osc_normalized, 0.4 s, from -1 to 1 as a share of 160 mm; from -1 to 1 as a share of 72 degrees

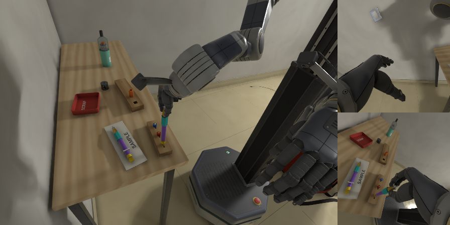R 513 62 971, 0 -4 -100, 0 -100 4, 7, tips 15 35 124, 24 58 125, 6 57 125, -10 43 56, -22 42 51. L 377 331 1044, 34 -7 -94, -78 -58 -24, 96, tips 15 12 123, 21 -106 124, 4 -106 125, -13 -107 122, -28 -104 102. Base. Camera 629 454 1323, -23 -71 -66, -97 25 7

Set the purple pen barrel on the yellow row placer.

[-0.004, 0.001, -0.050, 0.000, 0.000, 0.000, 1.00, 0.000, 0.000, 0.000, 0.000, 0.000, 0.000, 0.000, 0.000, 0.000, 0.000, 0.000, 0.000, 0.000, 0.000, 0.000, 0.000, 0.000, 0.000, 0.000, 0.000, 0.000, -1.00, 0.000, 0.000, 0.000, 0.000, 0.000, 0.000, 0.000, 0.000, 0.000, 0.000, 0.000, 0.000, 0.000, 0.000, 0.000, 0.000, 0.000, 0.000]
